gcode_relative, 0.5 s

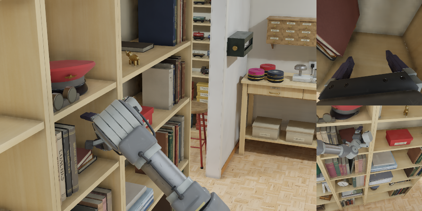R 714 131 122, 95 29 -12, 4 28 96, 94. Camera -710 494 686, 87 -38 -31, -40 -92 0

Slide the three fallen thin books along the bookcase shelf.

G91 G1 X-6.4 Y-4.8 Z-54.9
